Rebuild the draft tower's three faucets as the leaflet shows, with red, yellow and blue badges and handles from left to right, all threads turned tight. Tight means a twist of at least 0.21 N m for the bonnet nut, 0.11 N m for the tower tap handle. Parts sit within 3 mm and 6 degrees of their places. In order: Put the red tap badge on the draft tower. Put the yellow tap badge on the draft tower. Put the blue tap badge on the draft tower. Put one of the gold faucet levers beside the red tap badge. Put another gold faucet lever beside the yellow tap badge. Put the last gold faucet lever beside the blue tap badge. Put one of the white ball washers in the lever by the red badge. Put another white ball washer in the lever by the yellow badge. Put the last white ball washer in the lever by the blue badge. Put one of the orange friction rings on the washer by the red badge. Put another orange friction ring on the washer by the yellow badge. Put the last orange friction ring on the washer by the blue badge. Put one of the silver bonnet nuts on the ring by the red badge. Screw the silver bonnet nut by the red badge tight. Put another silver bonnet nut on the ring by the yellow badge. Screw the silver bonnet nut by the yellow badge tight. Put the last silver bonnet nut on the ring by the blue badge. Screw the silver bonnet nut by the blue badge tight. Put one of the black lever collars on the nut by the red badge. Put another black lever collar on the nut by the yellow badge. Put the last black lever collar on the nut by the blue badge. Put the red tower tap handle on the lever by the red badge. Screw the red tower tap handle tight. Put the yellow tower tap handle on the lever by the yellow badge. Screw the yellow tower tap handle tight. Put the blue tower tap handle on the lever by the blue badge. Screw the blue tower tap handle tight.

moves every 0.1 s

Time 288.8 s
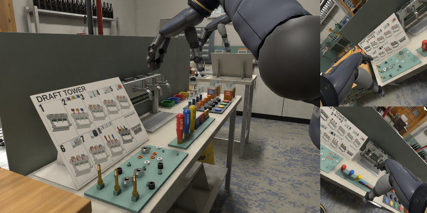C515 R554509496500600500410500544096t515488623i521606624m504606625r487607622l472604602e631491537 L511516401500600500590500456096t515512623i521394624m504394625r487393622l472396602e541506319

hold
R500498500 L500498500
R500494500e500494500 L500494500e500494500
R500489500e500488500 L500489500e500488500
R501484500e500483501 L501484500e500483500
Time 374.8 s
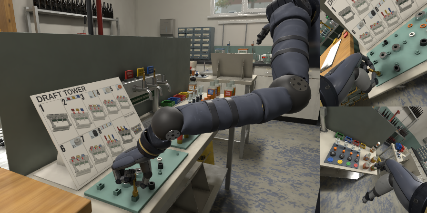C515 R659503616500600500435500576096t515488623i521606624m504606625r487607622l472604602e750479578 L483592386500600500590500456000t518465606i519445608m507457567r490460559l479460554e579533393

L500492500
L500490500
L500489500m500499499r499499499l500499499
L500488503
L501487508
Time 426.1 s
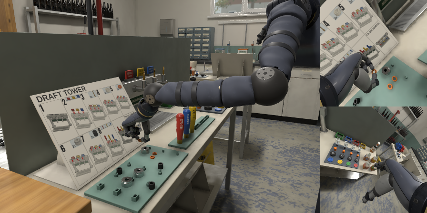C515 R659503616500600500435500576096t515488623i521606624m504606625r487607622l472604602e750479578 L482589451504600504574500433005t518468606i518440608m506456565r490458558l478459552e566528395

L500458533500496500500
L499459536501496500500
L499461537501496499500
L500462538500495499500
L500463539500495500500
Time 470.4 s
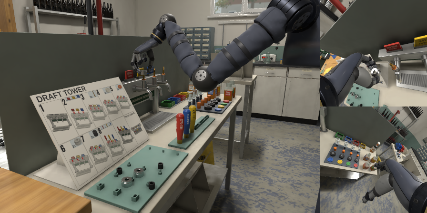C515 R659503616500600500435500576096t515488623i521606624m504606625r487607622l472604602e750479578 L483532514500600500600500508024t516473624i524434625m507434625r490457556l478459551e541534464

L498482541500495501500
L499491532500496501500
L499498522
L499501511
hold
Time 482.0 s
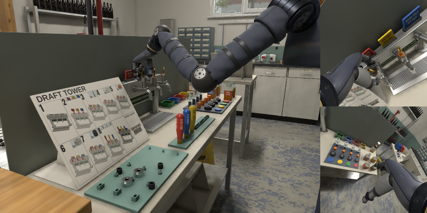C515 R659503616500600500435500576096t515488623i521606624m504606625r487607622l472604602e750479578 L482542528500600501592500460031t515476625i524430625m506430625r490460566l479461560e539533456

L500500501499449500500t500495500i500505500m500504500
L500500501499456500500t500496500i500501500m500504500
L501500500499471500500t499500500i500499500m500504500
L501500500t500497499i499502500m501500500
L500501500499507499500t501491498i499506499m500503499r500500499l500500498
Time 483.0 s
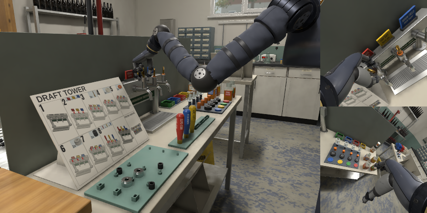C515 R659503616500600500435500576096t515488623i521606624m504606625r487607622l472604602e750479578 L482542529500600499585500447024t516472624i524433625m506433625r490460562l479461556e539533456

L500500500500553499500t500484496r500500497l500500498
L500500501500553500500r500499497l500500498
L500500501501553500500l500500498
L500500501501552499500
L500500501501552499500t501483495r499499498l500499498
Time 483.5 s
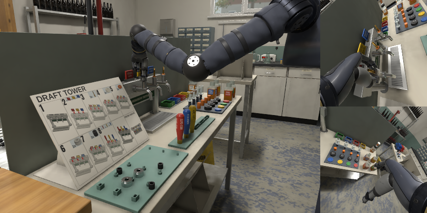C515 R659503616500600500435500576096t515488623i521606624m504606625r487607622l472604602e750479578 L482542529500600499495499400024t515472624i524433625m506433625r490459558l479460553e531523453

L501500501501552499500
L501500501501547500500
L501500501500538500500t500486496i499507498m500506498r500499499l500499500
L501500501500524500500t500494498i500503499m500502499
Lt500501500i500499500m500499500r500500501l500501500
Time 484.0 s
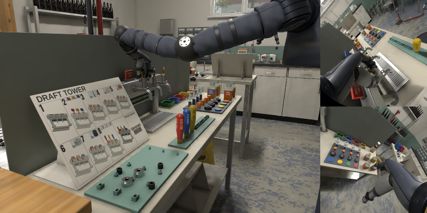C515 R659503616500600500435500576096t515488623i521606624m504606625r487607622l472604602e750479578 L482542529500600501435501424025t515474624i524434625m506434625r490458556l478459551e526507469

L501500500499487501500t500501500i500497500m500498500r500501501l500501500
L501500500499464501500t500502500i500496500m500496500
L500501499500450500500t500502500i500495500m500495500
L500500498500446500500t501504499i500496500m500496500r500500502l501500503
L501499499500445500500t500503500i500497500m500497500r500502503l501501503e517530471
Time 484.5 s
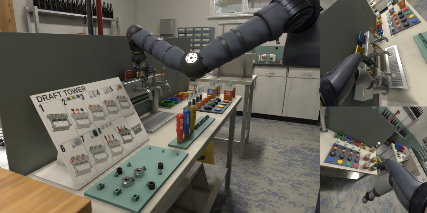C515 R659503616500600500435500576096t515488623i521606624m504606625r487607622l472604602e750479578 L482542528500600499502499400036t515479624i524428625m506428625r490459558l478460553e530520454

L501499501501444500500r500501506
L501500501501444500500r500500504l500501505
L500500501500445501500t500497500i500501500m500501500r500500506l500500505
L500501500499445500500t500494500i500505500m500504501r500500504
L500500500499444500500
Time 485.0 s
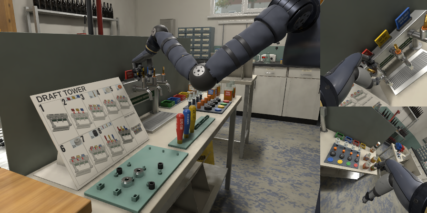C515 R659503616500600500435500576096t515488623i521606624m504606625r487607622l472604602e750479578 L482542529500600500581500441034t515477625i524428625m506428625r490460566l478461559e537531452

L500500501499444500500t500495500i500505500m500505500
L500500501499445500500t500495500i500505500m500506500
L501500501499460500500i499500500m500506500
L501500500499482501500t501496499i499502499m500502499
Lt502489497i499505498m500505497r500500498l501500498
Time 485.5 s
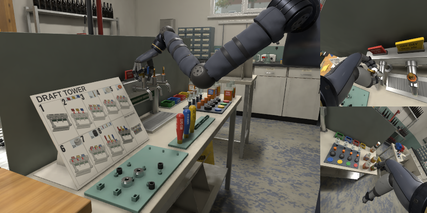C515 R659503616500600500435500576096t515488623i521606624m504606625r487607622l472604602e750479578 L482542529499600501599501514026t514474625i524432625m506432626r490460566l478461559e540532468

Lt503485495i499508498m500507496r500500497
L500500500499500499500t502488497i499506499m500506498r500500497l501500497
Lt502489497r500500497
L500499500499504500500r500500497l501500498
L500500500500516500500r500500497l500500498
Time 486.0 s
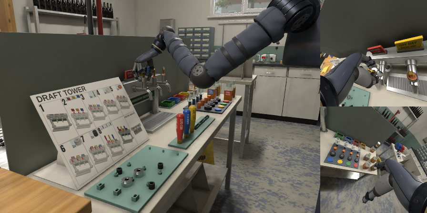C515 R659503616500600500435500576096t515488623i521606624m504606625r487607622l472604602e750479578 L482542529500600499599500512025t515473624i524432625m506433625r490460562l479461556e540532468

L500500500500529499500
L500500500500542499500r500500497l500500498
L500500501500549500500
L501500501501552500500t500488497i500507498r500499498l500499498
L501500501501553499500t500486496r500499498
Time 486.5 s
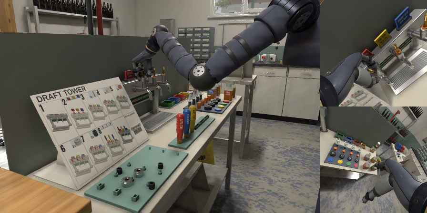C515 R659503616500600500435500576096t515488623i521606624m504606625r487607622l472604602e750479578 L482543529500600499574499433025t516473624i524433625m506433625r490460558l479460552e537531453

L500500501501553499500t500485496i499508498m500507497l500499499
L500500501501552499500t501484495r499499499l500499499
L501500501501552500500
L501500501501553500500r500498499l500499499
L501500501500553500500
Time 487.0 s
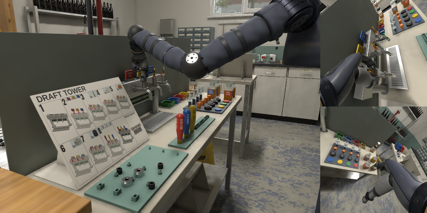C515 R659503616500600500435500576096t515488623i521606624m504606625r487607622l472604602e750479578 L482543529500600500487500401024t515473624i524433625m506434625r490458556l478458551e530521453

L501499501500551500500
L501499501501543500500
L502499501501533500500t500489498i499505499m500504499
L502499501500519500500t500497500i500501500m500501500
L501499501499506500500t500501500i500499500m500499500
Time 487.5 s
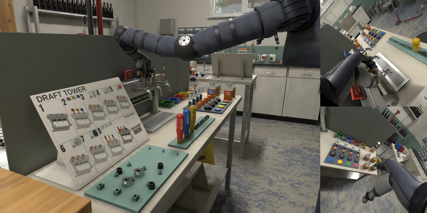C515 R659503616500600500435500576096t515488623i521606624m504606625r487607622l472604602e750479578 L482542529500600501434501425026t516475625i524433625m506434625r490457556l478458551e525507468

L501500500499495500500t500501499i500497500m500497500
L501500500500484500500t500502499i500496500m500496500
L500501500500467501500t500502500i500496500m500495500
L500501499499452501500
L500500498500446500500e515535462
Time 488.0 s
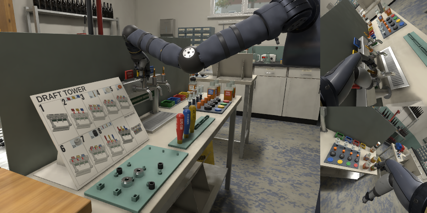C515 R659503616500600500435500576096t515488623i521606624m504606625r487607622l472604602e750479578 L482543529500600499482499402035t515479624i524429625m506428625r490457556l478458551e528517457

L501499499501445500500t500501500i500499500m500499500r500502502l500501501
L501500500500444500500i500499500m500499500r500502506l501502505
L500500501500445500500i500499500r500500505l500501504
L500500501500445500500r500500503l501502504e512517506
L501500501500445500500t500495500i500504500m500504500r500501505l501501505
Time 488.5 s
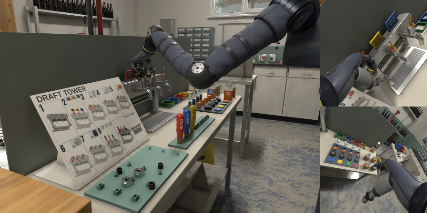C515 R659503616500600500435500576096t515488623i521606624m504606625r487607622l472604602e750479578 L482543529500600499567499426037t515479624i524427625m506427625r490459561l478460555e535528449

L501500501500444500500
L500500501499446501500i500504500m500504500
L500500501499452500500t500496500i500504500m500504500l500500501
L501500500499461500500t500496500i500504500m500504500
L501500500498478500500t500499500i499500500m501500500
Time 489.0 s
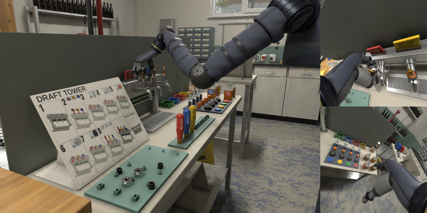C515 R659503616500600500435500576096t515488623i521606624m504606625r487607622l472604602e750479578 L482542529499600501599501511027t515474625i524433625m506432626r490460566l479461560e539532466

L501500500498496499500t501493498i499502499m500503498r500499499l500500499
L501501499499514499500t502487496i499506498m500507497r500500497l500500497
L500501499500529500500t502484495i499508498m499509497l501500497
L500500499500542500500t501485496i499508498r500500497
L500500500500550499500t500485496r500500497l501499497
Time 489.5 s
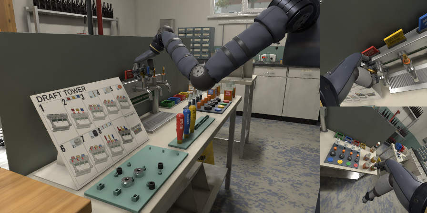C515 R659503616500600500435500576096t515488623i521606624m504606625r487607622l472604602e750479578 L482543529500600499597500475025t516472624i523433625m506432625r491460563l479461557e538532459

L500500500500553499500
L500500500501553499500r499500497l500500498
L500500500501553499500r499500497l500500498
L500500500501553500500
L500500501501553500500
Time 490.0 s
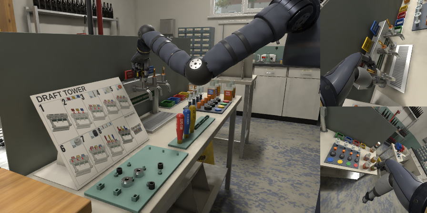C515 R659503616500600500435500576096t515488623i521606624m504606625r487607622l472604602e750479578 L482543529499600499525499403025t516472624i523433625m506433625r490460558l479460553e533525449

L500500501501552499500t499485496r500499499l500499499
L500500501501553499500
L500500501501551500500
L500500501500543500500r500499499l500499499
L501500502500532500500t500490497i500504499m500505498
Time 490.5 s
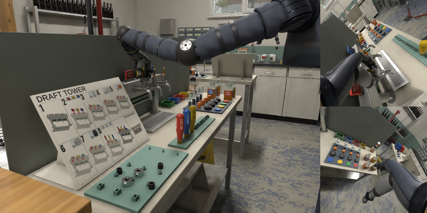C515 R659503616500600500435500576096t515488623i521606624m504606625r487607622l472604602e750479578 L482543529500600500442500419025t515473624i523434625m506433625r490459557l478459552e526511464

L501500501500518500500t500497500i500501500m500501500l500501500
L500500501500502500500t500501500i500499500m500498500r500501501l500501501
L500500501499479501500t500501500i500497500m500497500
L500501500499460501500t499502499i500496500m500496500
L501501499500449500500t500502499i500496500m500496500
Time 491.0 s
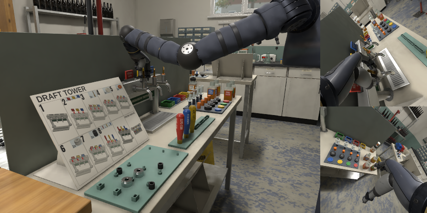C515 R659503616500600500435500576096t515488623i521606624m504606625r487607622l472604602e750479578 L482543529500600499468499405032t515477624i523430625m506430625r490460558l478459552e527514460

L501500499500446500500t500502500
L501499499500445500500
L500499500501444500500i500499500r500500503l501501502e514521482
L500500500501444500500t500501500i500498500m500499500r500500504l501501504
L500500500500444500500t500495500i500502500m500503500r500500508l501501507
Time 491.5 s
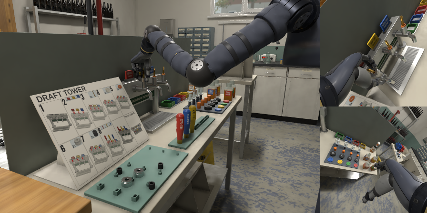C515 R659503616500600500435500576096t515488623i521606624m504606625r487607622l472604602e750479578 L482543528500600500564500423037t515479624i523428625m506427625r490460561l479461556e534526447

L501500501499444500500
L501500502499444500500m500504500
L500500502499444500500t500496500i500503500m500504500
L500500501499448500500t500496500
L501500500499467500500t500501500i500503500m500499500
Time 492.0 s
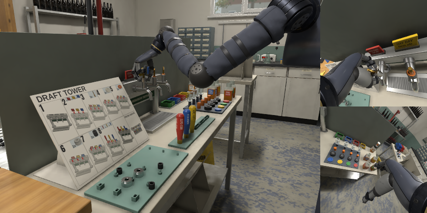C515 R659503616500600500435500576096t515488623i521606624m504606625r487607622l472604602e750479578 L482543529500600501600500509027t515474625i524432625m506432625r490460566l479461560e538530464

Li500500501
L501500499498498500500t501494499i500501500m500504499r500500499l500500499
L501500499t501487497i499504499m500506498r500500497l500500497
Lt501489498m500505499l501500497
L500500500500502500500t501489497i499505498m500506498r500500497
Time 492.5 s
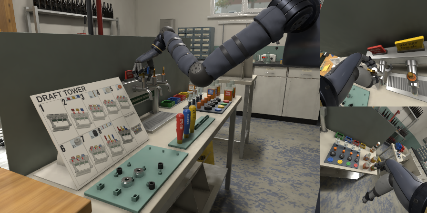C515 R659503616500600500435500576096t515488623i521606624m504606625r487607622l472604602e750479578 L482543529500600499599500514025t515472624i524432625m506432625r490460564l479461557e538530467

L500500500500513500500r500500497l501499497
L500500500500527499500t501489497i499506499r500500497
L500500500500540499500r500500497l500500498
L500500500501548499500t500488497r500500497l500500498
L500500500501552500500m500506498l500500498
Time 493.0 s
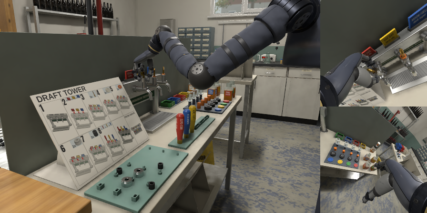C515 R659503616500600500435500576096t515488623i521606624m504606625r487607622l472604602e750479578 L482543529500600499588499452025t516472624i523432625m506433625r490460559l479460553e536530455

L500501500501553500500t500485496i499507498m500507498r500499498l500499498
L500501501501553499500
L500500501501552499500r499499498l500499499
L500500501501552500500r499499499l500499499
L500500501501553500500
